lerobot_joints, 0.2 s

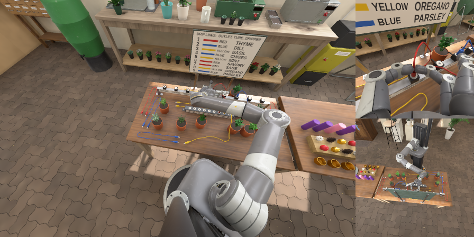R joints 8 91 74 103 59 -114 55, 697 340 146, 91 -8 -42, -7 -100 2, 1, tips 0 -15 157, 30 108 169, 0 10 160, -30 115 165. Torso joints 745. Base. Head 35 61. Camera -7 194 857, 40 28 -87, 57 -82 0
{"j1.pos": 8.3, "j2.pos": 91.4, "j3.pos": 73.6, "j4.pos": 103.5, "j5.pos": 58.8, "j6.pos": -113.8, "j7.pos": 54.9, "grip.pos": 1, "thumb_x.pos": 0.0, "thumb_y.pos": -15.0, "thumb_z.pos": 157.4, "index_x.pos": 30.3, "index_y.pos": 108.2, "index_z.pos": 169.4, "middle_x.pos": 0.0, "middle_y.pos": 9.5, "middle_z.pos": 159.8, "ring_x.pos": -30.3, "ring_y.pos": 115.0, "ring_z.pos": 165.3, "t1.pos": 745.4, "forward.pos": 0.0, "left.pos": 0.0, "turn_left.pos": 0.0, "pan.pos": 35.1, "tilt.pos": 60.8}

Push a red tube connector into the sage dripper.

{"j1.pos": 8.3, "j2.pos": 91.8, "j3.pos": 73.0, "j4.pos": 103.3, "j5.pos": 58.6, "j6.pos": -113.3, "j7.pos": 54.9, "grip.pos": 0, "thumb_x.pos": 0.0, "thumb_y.pos": -5.5, "thumb_z.pos": 152.5, "index_x.pos": 30.3, "index_y.pos": 105.2, "index_z.pos": 171.4, "middle_x.pos": 0.0, "middle_y.pos": -6.0, "middle_z.pos": 150.3, "ring_x.pos": -30.3, "ring_y.pos": 113.5, "ring_z.pos": 166.3, "t1.pos": 744.8, "forward.pos": 0.0, "left.pos": 0.0, "turn_left.pos": 0.0, "pan.pos": 35.1, "tilt.pos": 60.8}
